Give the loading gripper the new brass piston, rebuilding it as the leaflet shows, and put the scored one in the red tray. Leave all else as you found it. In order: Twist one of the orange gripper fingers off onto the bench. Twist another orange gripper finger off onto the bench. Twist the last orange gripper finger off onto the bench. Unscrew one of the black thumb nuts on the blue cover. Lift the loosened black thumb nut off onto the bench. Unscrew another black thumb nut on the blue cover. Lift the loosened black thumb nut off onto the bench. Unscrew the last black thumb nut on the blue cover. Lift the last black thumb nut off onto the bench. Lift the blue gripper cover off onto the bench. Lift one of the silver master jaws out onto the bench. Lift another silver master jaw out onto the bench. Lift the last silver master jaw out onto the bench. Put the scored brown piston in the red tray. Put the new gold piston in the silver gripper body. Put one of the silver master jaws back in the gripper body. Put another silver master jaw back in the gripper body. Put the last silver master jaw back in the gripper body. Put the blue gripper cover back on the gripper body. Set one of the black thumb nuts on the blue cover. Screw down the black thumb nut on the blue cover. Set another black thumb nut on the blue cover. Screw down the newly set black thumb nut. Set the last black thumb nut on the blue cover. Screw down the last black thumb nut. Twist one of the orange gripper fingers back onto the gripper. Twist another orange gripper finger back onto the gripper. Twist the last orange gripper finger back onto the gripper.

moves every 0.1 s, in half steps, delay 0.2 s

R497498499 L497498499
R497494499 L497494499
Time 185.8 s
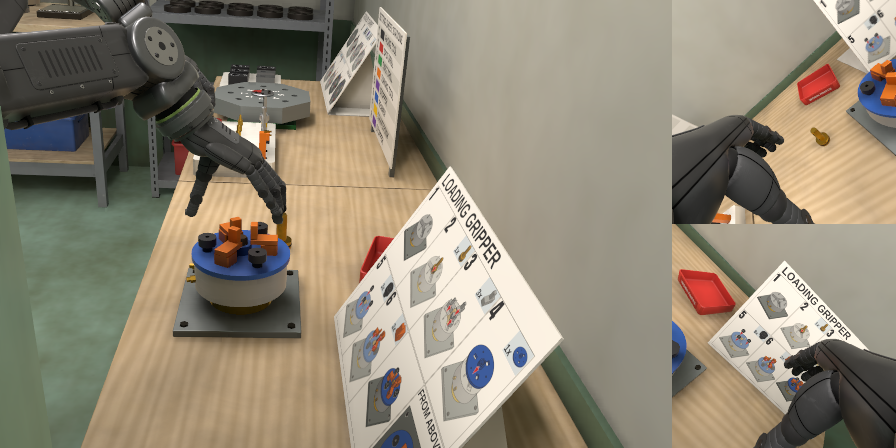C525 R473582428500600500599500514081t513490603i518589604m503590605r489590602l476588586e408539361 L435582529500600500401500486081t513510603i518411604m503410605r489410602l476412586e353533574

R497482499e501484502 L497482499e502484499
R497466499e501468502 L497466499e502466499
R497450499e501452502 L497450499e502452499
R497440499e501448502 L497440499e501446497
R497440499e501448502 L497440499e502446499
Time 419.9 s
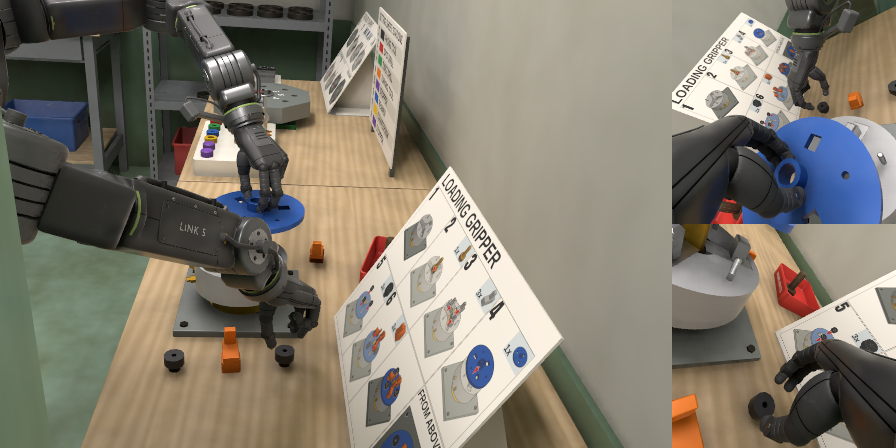C525 R489633438500600501571500570034t513516604i520562605m505563605r492534556l482533550e432552372 L471604482498600499433500574025t513479604i520442605m505441605r491465547l482465543e422543565

L489530483498512501500
hold
hold
hold
hold
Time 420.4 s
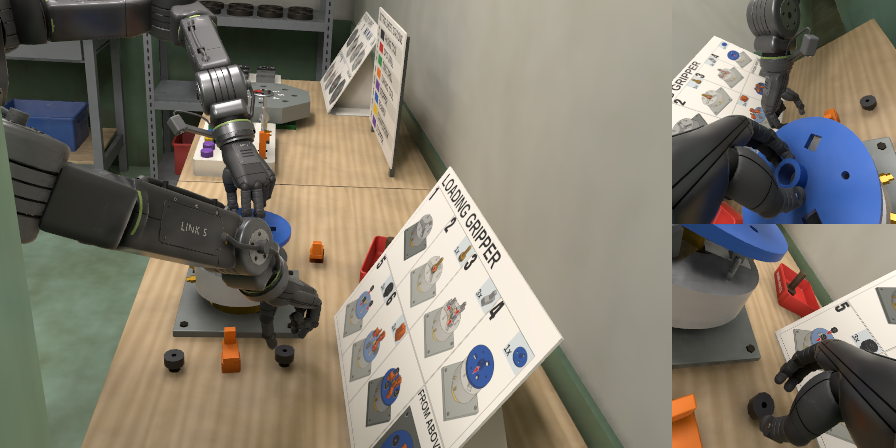C525 R490633439500600500571500570034t513516604i520562605m505563605r492534556l482533550e432551372 L469609476497600498441500581025t513479604i520442605m505441605r491465547l482465543e424545561

hold
hold
R496500502 L497496504
L498496505
hold
hold
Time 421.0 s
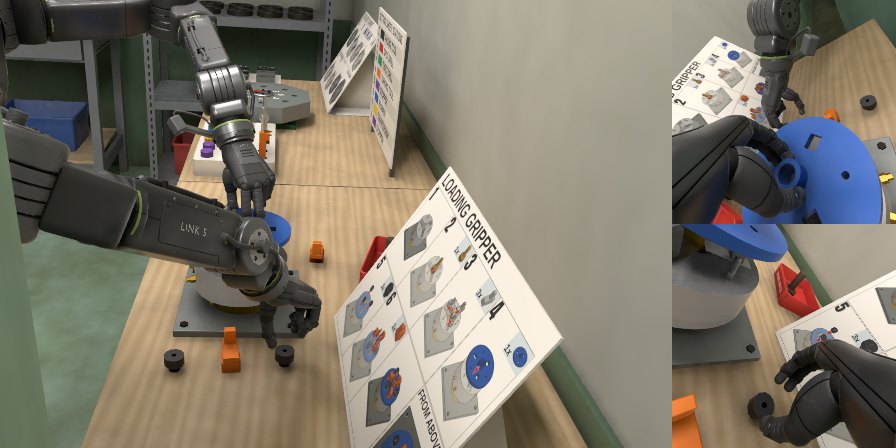C525 R489633439500600501571500570034t513516604i520562605m505563605r492534556l482533550e432552372 L469609477497600498441500581025t513479604i520442605m505441605r491465547l482465543e424545562

hold
L497502499
R496498502 L497506499
L496510500501500502500
L496510500
L496510500
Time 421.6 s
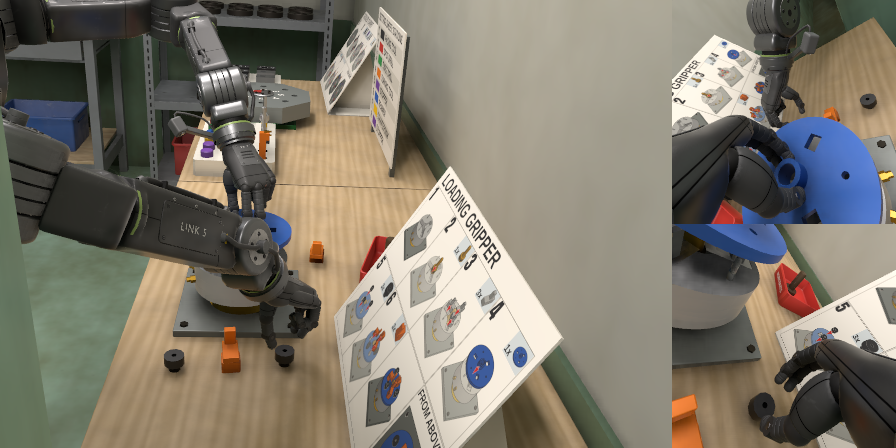C525 R489633439500600501571500570034t513516604i520562605m505563605r492534556l482533550e432552372 L469610477497600498441500581025t513479604i520442605m505441605r491465547l482465543e424546561

L497508499
L498506501
hold
L496498502
hold
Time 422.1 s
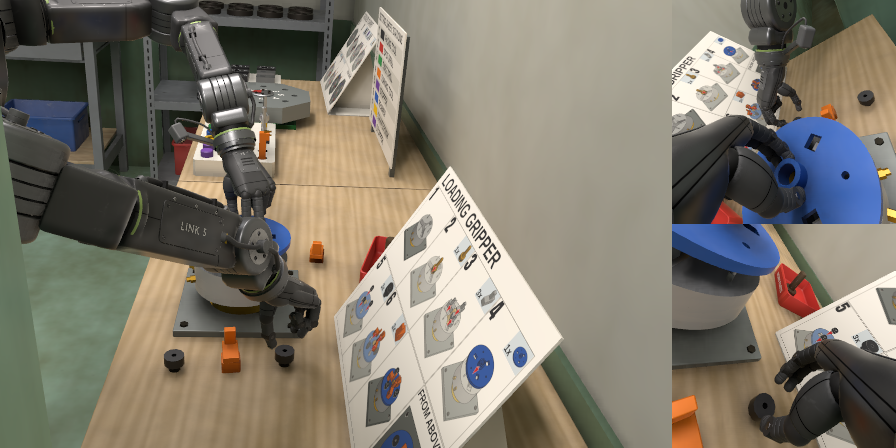C525 R489633439500600501571500570034t513516604i520562605m505563605r492534556l482533550e432552372 L469612477496600498441499581025t513479604i520442605m505441605r491465547l482465543e425547561

hold
L497496499501500497500
L497498499
L497500499
L496504500
L496506502
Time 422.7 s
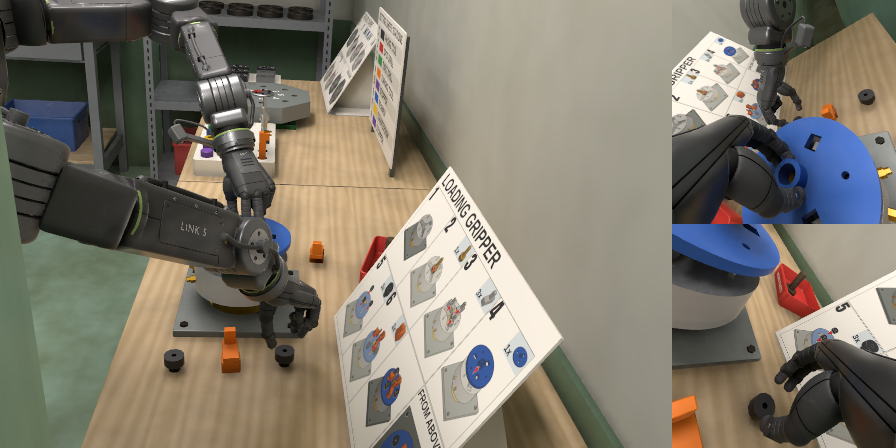C525 R489633439500600501571500570034t513516604i520562605m505563605r492534556l482533550e432552372 L469612477498600498441500581025t513479604i520442605m505441605r491465547l482465543e425547561

L496506502
L498504501
hold
hold
hold
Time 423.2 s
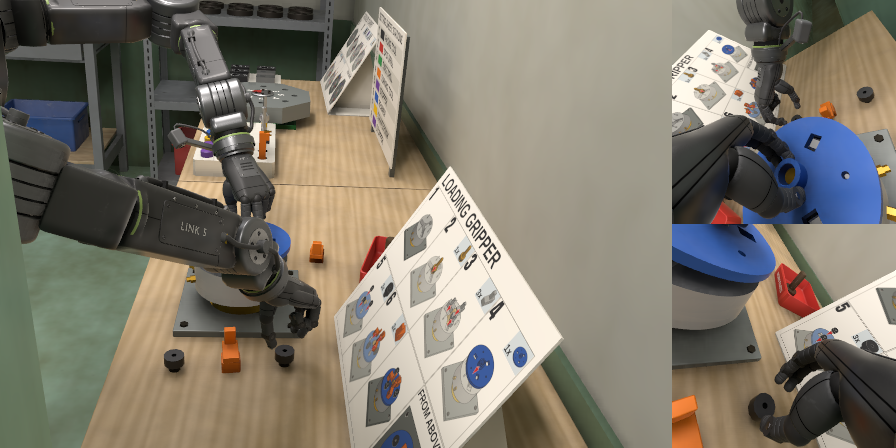C525 R489633439500600501571500570034t513516604i520562605m505563605r492534556l482533550e432552372 L469614477497600498441500581025t513479604i520442605m505441605r491465547l482465543e425548561

L496504500
L496512500
L496518500
L498520501
L498516501
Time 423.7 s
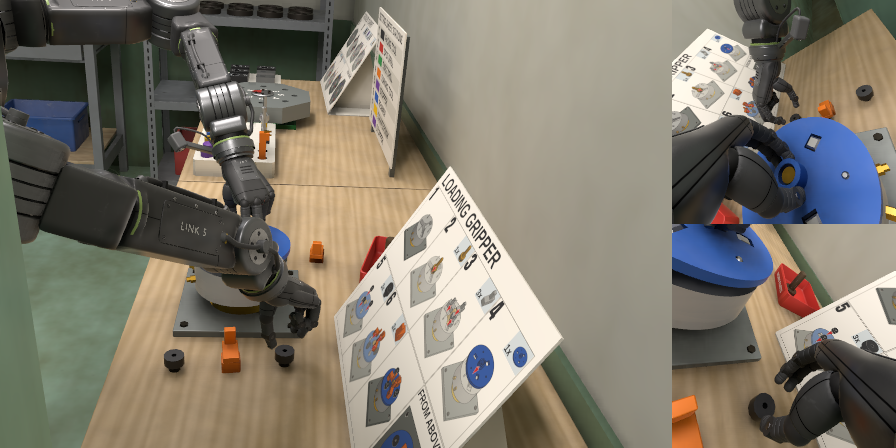C525 R489633439500600501571500570034t513516604i520562605m505563605r492534556l482533550e432552372 L469616477498600499441500581025t513479604i520442605m505441605r491465547l482465543e425549561

L498514501t501485496i500507498m499508497r500499500
L496506500t500495499i500502499m500503499
L496500500t500501500i500499500m500499500r500501500
Lt500501500i499499500r500501500
Lt500502500i499498500m500498500
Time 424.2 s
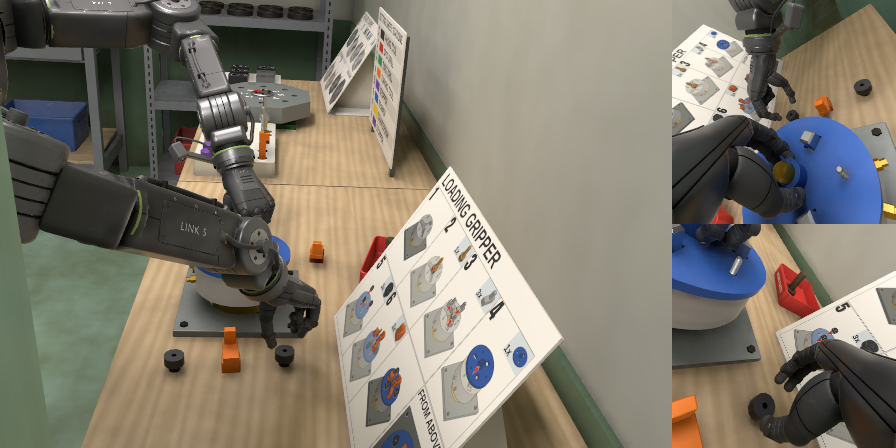C525 R489633439500600501571500570034t513516604i520562605m505563605r492534556l482533550e432552372 L469619477498600498441500581028t512480604i520440605m505440605r491465547l482465543e425551560

Lt500502500i500498500m500498500
Lt500506500i500495500m500495500r500500501l500500501
Lt500505500i500496500l500501503
Lt500503500m500498500r500501505
Lr500501504l501501505
R496502502 L498496501
R496518502 L498486501r500500502l501501503e503488496
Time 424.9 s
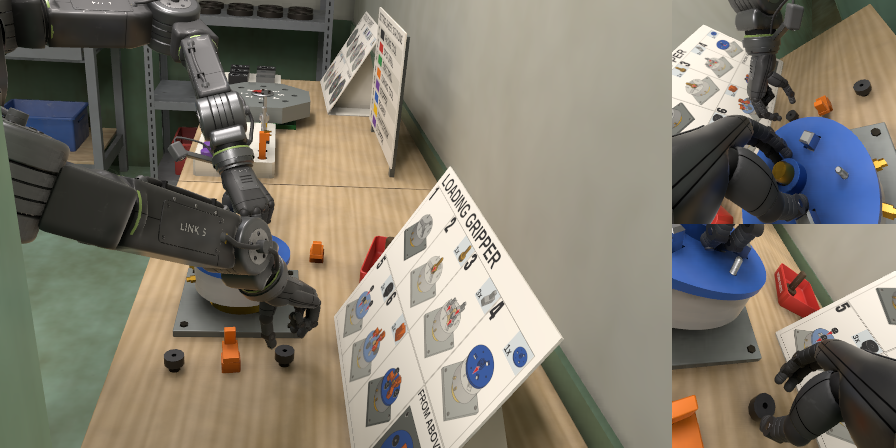C525 R489633439500600501571500570034t513516604i520562605m505563605r492534556l482533550e432552372 L469619477498600498441500581038t512486604i519435605m505435605r492466549l482466545e425551560

R496536502498502501500t500502500i500497500m500498500 L498474501r500500502e501482502
R497542499t500505500i500495500m500496500 L497464499l500500501e500478500
R497536499 L497462499r500500502e500480500
Rt500504500i500495500m500496500 L496472500
R496508502t500503500i500495500m500496500 L496486502
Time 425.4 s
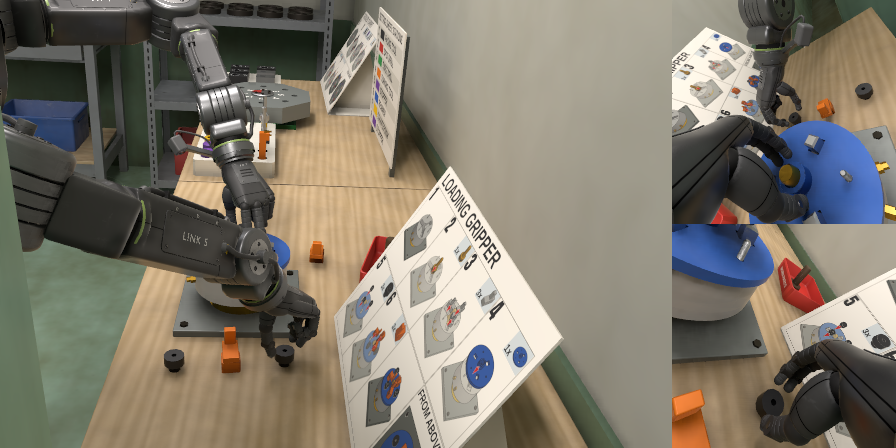C525 R489639439499600500572501570028t513519604i520559605m505560605r492534556l482533550e433555374 L469615477498600498441500581038t512486604i519435605m505435605r492466554l482467550e425548561

Rt500499500i500499500m500496500
Rt500499500i500499500m500501500
Rt500506499i499497499m500499500r500500499l500500499
Rt501513497i499494498m500497499r500500497l501500498
Rt501515496i499492498m500494498
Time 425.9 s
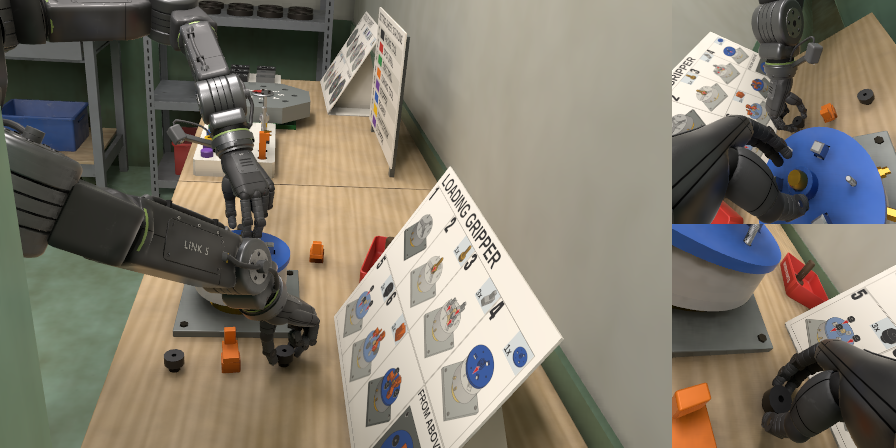C525 R489641439500600500572500570025t513519604i520557606m505557605r492534556l482533550e433556374 L469612477498600498441500581038t512486604i519435605m505435605r492466555l482467550e425547561

R498496501l501500498
R498482501i499491498m500494498r500500498l501500498 L498498501
R498466501t501511498i499492498m500495498r500500498
R496448502t501508498i499493498r500500498l500500498
R496440502t501509498m499496499r500500498l500500498
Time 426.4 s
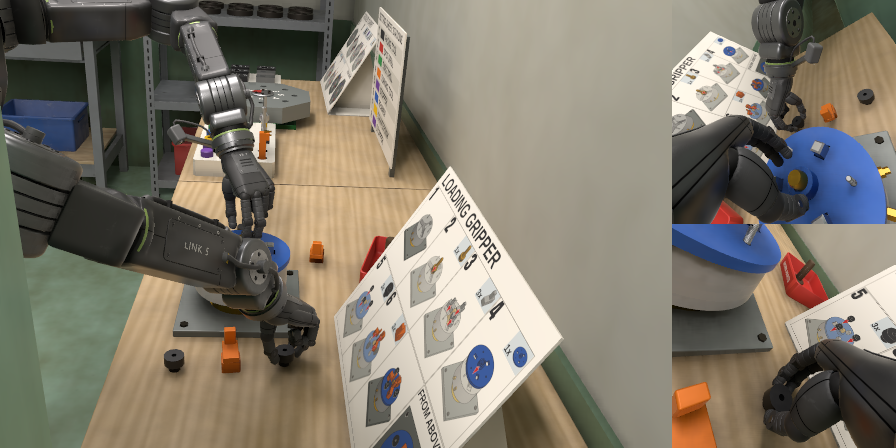C525 R489640439499600500572501570022t512522604i520556605m506556605r492534552l483533547e433555374 L469612477498600498441500581038t512486604i519435605m505435605r492466555l482467550e425547561

R496454500t502511497i499493498r500500498
Rt502513497i499493498m500496499r500500498l500500498
R496492502t502515496i499492498m500495498r500500498
Rr500501498
Rl500501499
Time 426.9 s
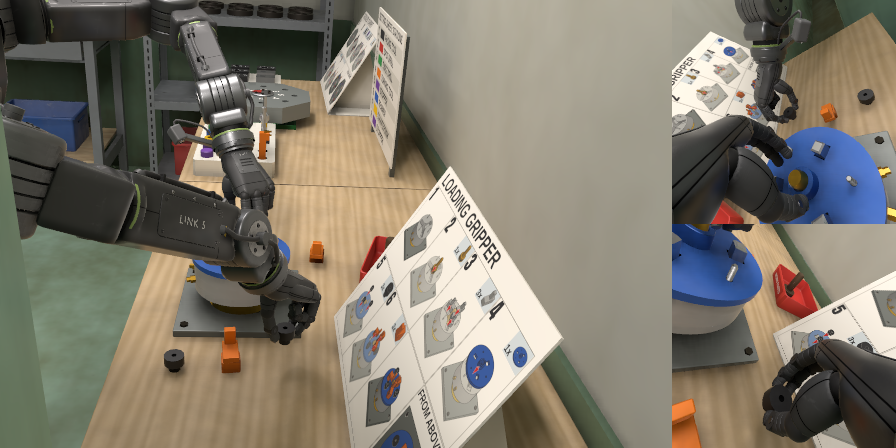C525 R489631439500600500572500570022t512522604i520556605m505556605r492534550l482533545e432550372 L469612477498600498441500581038t512486604i519435605m505435605r492466555l482467550e425547561

R496494502500496500500 L496496502500496500500t500498500i500502500m500502500
R495474503500482500500 L495476516500484500500t501496500
R495452507500466500500r499501499l500501499 L494462535500468500500t500498500
R490434516500450500500 L489474569502456499500t500496500i500502500m500502500
R485428528500438500500 L486504598502450499500t500501500i500501500m500501500
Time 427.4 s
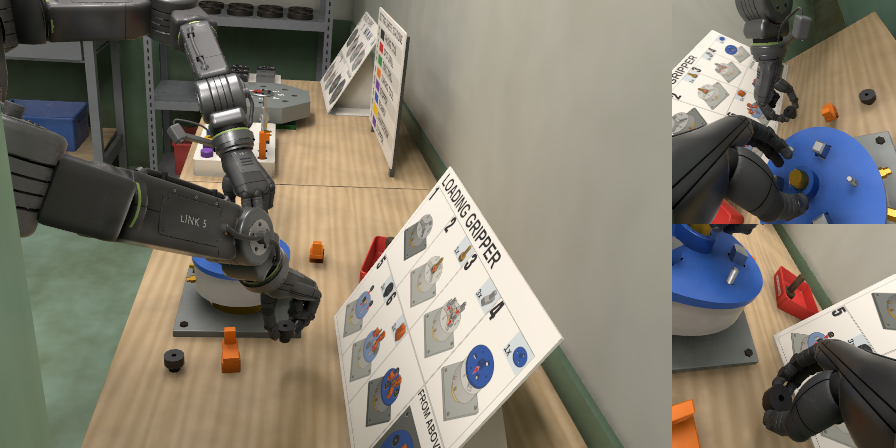C525 R489630439499600500570501572021t513522604i520556605m505556605r492535548l482534543e432550372 L469611477497600498439500579035t512485604i519436605m505437605r492466555l482467550e424546562

R478432543502432499500 L485530618502448499500t500501500e440520570
R471440556503430501500e517514523 L486540627502448499500m500499500e433524571
R465452570501430502500e526512541 L484544628502450499500e432522565
R460462580501430502500e532506557 L483544626502450499500
R455472587501432502500 L483546626502450499500
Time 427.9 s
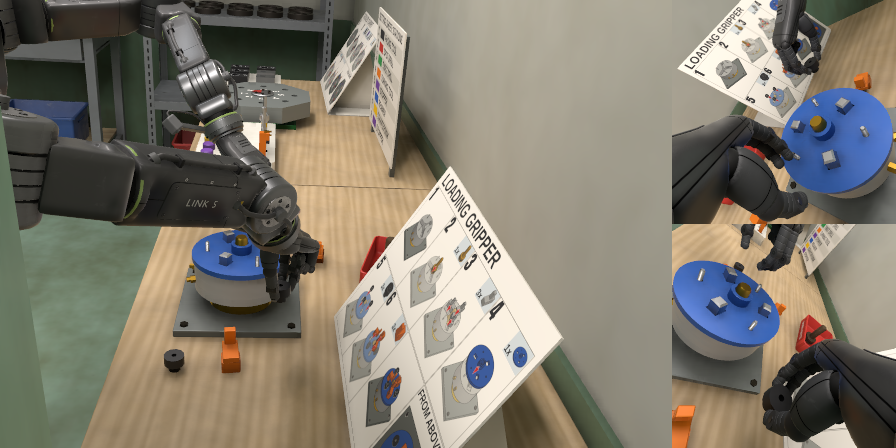C525 R486616445500600500533500594021t513522604i520556605m505556605r491536547l482535543e432549372 L467612497499600498415500552033t512484604i519438605m505438605r492466555l482467550e413548575

R456478584501434502500 L485546626503450501500
R464488569501446502500 L486550620503448501500
R474500550501462502500 L485558609503448501500
R484506526500480500500 L490562580504454498500
R493504508500492500500 L493560547504464498500e499522498
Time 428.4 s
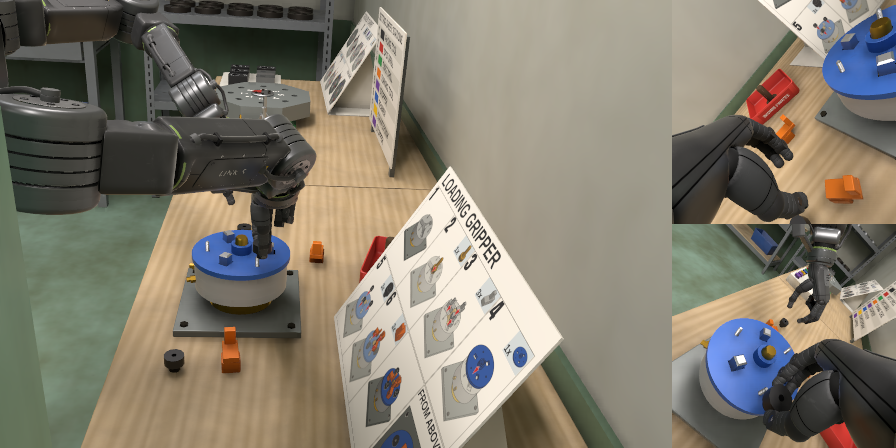C525 R477610464499600500481500598021t513522604i520556605m505556605r491536547l482535543e439552386 L464623527499600499401500513034t512484604i519438605m505437605r492466555l482467550e395555588

R496500500 L496542518502478499500e510516493
R498498496
hold
hold
hold
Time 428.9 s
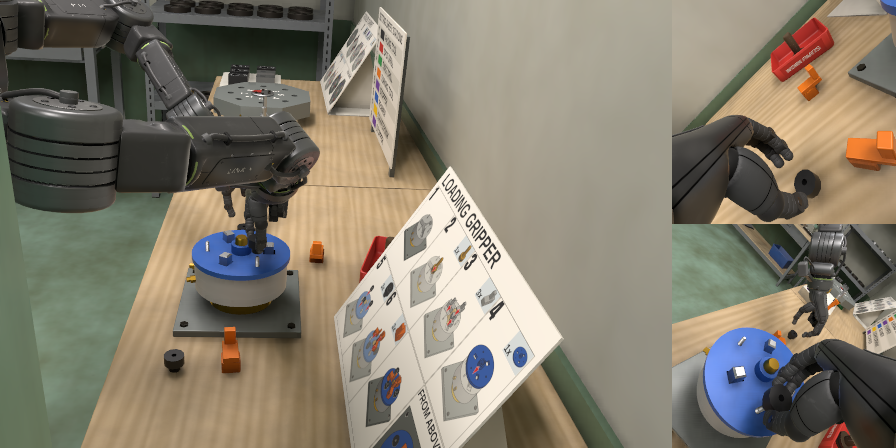C525 R476611466499600500475500597021t513522604i520556605m505556605r491536547l482535543e440552388 L463633536500600500400500492034t512484604i519438605m505437605r492466555l482467550e395558588

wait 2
R498498496 L498500496
hold
L498498496
hold
L499498498
hold
R499500498
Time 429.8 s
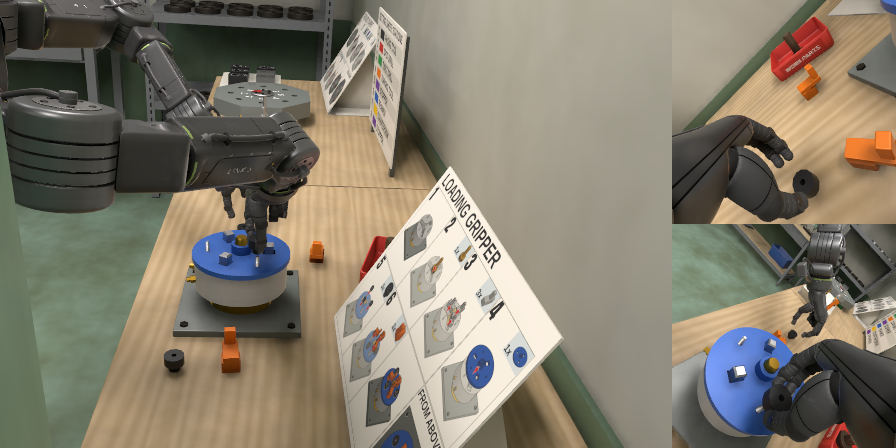C525 R476611466499600500475500597021t513522604i520556605m505556605r491536547l482535543e440552388 L463633535500600500400500492034t512484604i519438605m505437605r492466555l482467550e395558588

R499502498
R499506498
R499510498499500503500
R499516498
R497520499
R497522499
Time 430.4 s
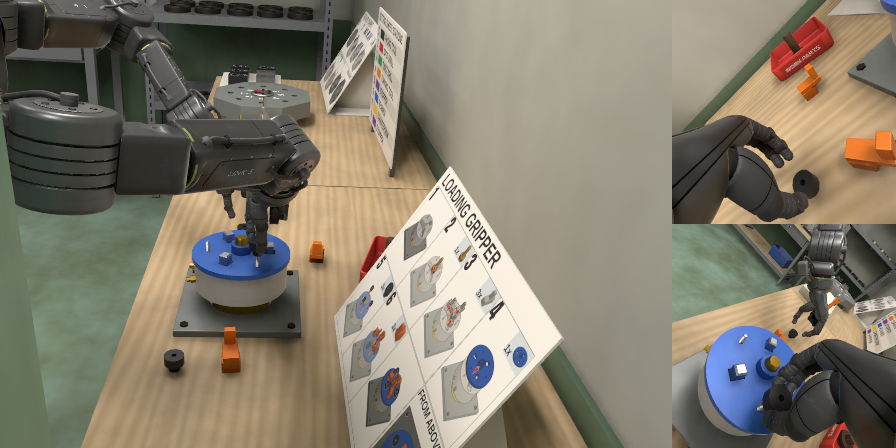C525 R477612466498600499475500597021t513522604i520556605m505556605r491536547l482535543e440553388 L463633536500600500400500492034t512484604i519438605m505437605r492466555l482467550e395558587

R497516499
hold
hold
hold
R499500498500538496500
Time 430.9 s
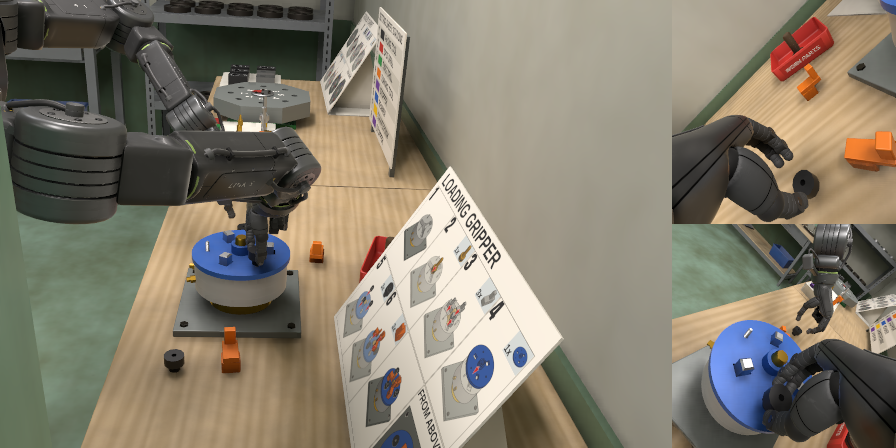C525 R477616466497600499475500597021t513522604i520556605m505556604r491536547l482535543e440555389 L463633535500600500400500492034t512484604i519438605m505437605r492466555l482467550e395558587

R498500496501578493500e487452457
R496500497501600493500
R496500497503598496500
R496500497502590499500e496432502
R496500500503588501500e497476499
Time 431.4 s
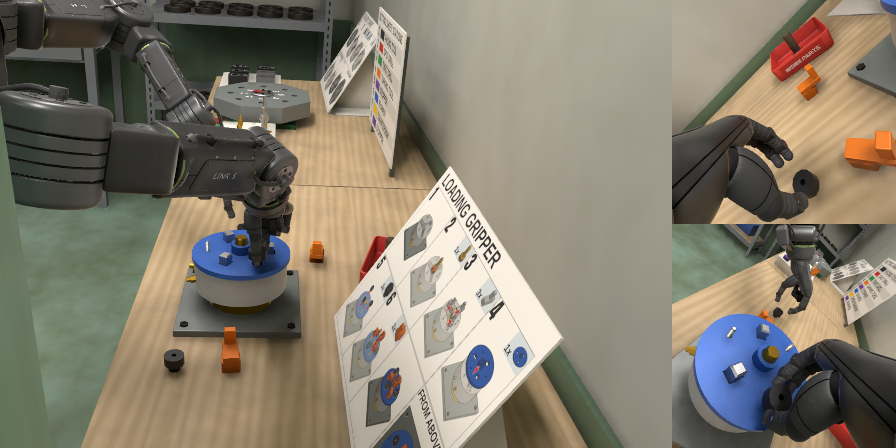C525 R477616466500600499509501600021t513522604i520556605m505556604r491536547l482535543e438549384 L463633536500600500400500492034t512484604i519438605m505437605r492466555l482467550e395558587

R496500500502590499500
R497500499502598499500
R499500498501608497500
R500500500501616497500
R500500500501618497500t503512497e524528558
